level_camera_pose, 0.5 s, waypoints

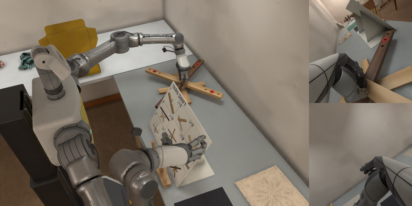R 52 669 545, 26 43 87, 96 0 -29, 104, tips 9 -10 133, 25 112 135, 7 113 135, -11 113 131. L 107 1034 1309, 0 100 0, -34 0 94, 27, tips 15 -28 134, 26 -71 135, 6 -72 135, -11 -47 60. Base. Camera 1125, -4 69 73, 100 6 0
R513667386526543587596500471104t500500500i500500500m500500500r500500500 L527759577500600500466500594027t500500500i500500500m500500500r500500500 B500500500

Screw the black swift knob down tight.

L527759577500600500411500546038t499505500i500493500m500494500r500501505
